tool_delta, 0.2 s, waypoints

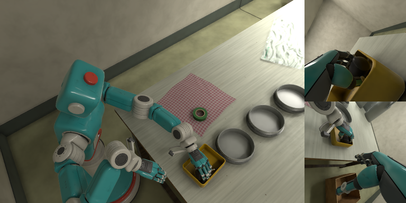R -60 681 239, 0 100 0, 99 0 -16, 63, tips 10 -8 81, 14 70 82, 3 70 83, -8 70 80, -19 69 68. L 106 786 265, 24 87 -44, -41 50 76, 33, tips 9 -11 82, 14 -54 83, 3 -54 83, -8 -50 81, -19 -49 72. Camera 809, -7 79 61, 100 9 0

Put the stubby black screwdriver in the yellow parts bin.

R501500500i500500500 L500500501500500500509t501506500i500498500m500497500r500494500l501494500
